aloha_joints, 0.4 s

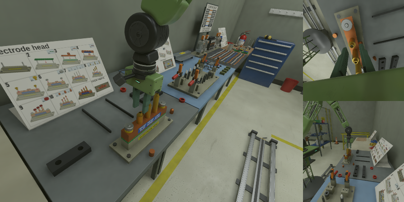R joints -14 33 118 0 29 101, 719 165 145, 0 0 -100, 100 4 0, 31. Torso joints 683. Base. Camera 460 468 446, 49 -68 -55, -76 -64 12
[-0.245, 0.577, 2.059, 0.004, 0.504, 1.768, 0.30, 0.683, 0.000, 0.000, 0.000]

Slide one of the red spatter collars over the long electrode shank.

[-0.173, 0.605, 1.932, 0.003, 0.604, 1.697, 0.47, 0.683, 0.000, 0.000, 0.000]
